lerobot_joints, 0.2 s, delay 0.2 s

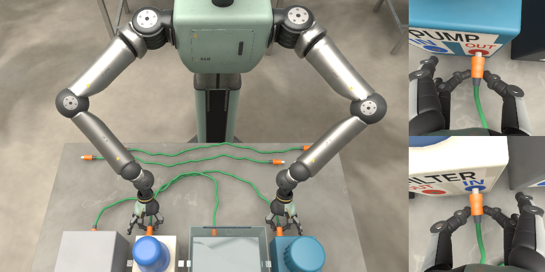R joints 72 48 -115 94 -26 -33 -146, 591 -279 56, 50 0 -86, -1 -100 -1, 18, tips 0 -18 144, 23 77 146, 0 17 146, -23 77 146. L joints 78 40 -124 95 -27 -35 -136, 593 231 57, 51 -1 -86, -1 -100 0, 18, tips 0 19 144, 23 -77 145, 0 -16 146, -23 -77 145. Torso joints 895. Base. Camera 892 -46 1286, -50 -1 -86, 0 100 -1
{"right_j1.pos": 72.3, "right_j2.pos": 48.3, "right_j3.pos": -115.2, "right_j4.pos": 94.0, "right_j5.pos": -26.2, "right_j6.pos": -33.4, "right_j7.pos": -146.3, "right_grip.pos": 14, "right_thumb_x.pos": 0.0, "right_thumb_y.pos": -18.4, "right_thumb_z.pos": 144.4, "right_index_x.pos": 23.0, "right_index_y.pos": 77.1, "right_index_z.pos": 145.6, "right_middle_x.pos": 0.0, "right_middle_y.pos": 17.0, "right_middle_z.pos": 145.7, "right_ring_x.pos": -23.0, "right_ring_y.pos": 76.6, "right_ring_z.pos": 145.7, "left_j1.pos": 78.5, "left_j2.pos": 39.9, "left_j3.pos": -124.1, "left_j4.pos": 94.5, "left_j5.pos": -26.8, "left_j6.pos": -34.8, "left_j7.pos": -136.3, "left_grip.pos": 14, "left_thumb_x.pos": 0.0, "left_thumb_y.pos": 19.0, "left_thumb_z.pos": 144.2, "left_index_x.pos": 23.0, "left_index_y.pos": -77.3, "left_index_z.pos": 145.2, "left_middle_x.pos": 0.0, "left_middle_y.pos": -16.4, "left_middle_z.pos": 146.1, "left_ring_x.pos": -23.0, "left_ring_y.pos": -77.4, "left_ring_z.pos": 145.4, "t1.pos": 894.9, "forward.pos": 0.0, "left.pos": 0.0, "turn_left.pos": 0.0}

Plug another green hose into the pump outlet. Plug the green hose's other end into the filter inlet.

{"right_j1.pos": 72.5, "right_j2.pos": 45.5, "right_j3.pos": -114.1, "right_j4.pos": 88.6, "right_j5.pos": -27.3, "right_j6.pos": -30.2, "right_j7.pos": -146.4, "right_grip.pos": 2, "right_thumb_x.pos": 0.0, "right_thumb_y.pos": 7.7, "right_thumb_z.pos": 131.3, "right_index_x.pos": 23.0, "right_index_y.pos": 78.1, "right_index_z.pos": 144.6, "right_middle_x.pos": 0.0, "right_middle_y.pos": -21.1, "right_middle_z.pos": 123.7, "right_ring_x.pos": -23.0, "right_ring_y.pos": 76.9, "right_ring_z.pos": 145.5, "left_j1.pos": 78.4, "left_j2.pos": 37.4, "left_j3.pos": -123.0, "left_j4.pos": 88.9, "left_j5.pos": -27.8, "left_j6.pos": -30.9, "left_j7.pos": -136.7, "left_grip.pos": 2, "left_thumb_x.pos": 0.0, "left_thumb_y.pos": -6.1, "left_thumb_z.pos": 131.1, "left_index_x.pos": 23.0, "left_index_y.pos": -77.4, "left_index_z.pos": 145.1, "left_middle_x.pos": 0.0, "left_middle_y.pos": 20.7, "left_middle_z.pos": 124.0, "left_ring_x.pos": -23.0, "left_ring_y.pos": -77.4, "left_ring_z.pos": 145.3, "t1.pos": 894.9, "forward.pos": -0.7, "left.pos": 0.0, "turn_left.pos": 0.0}
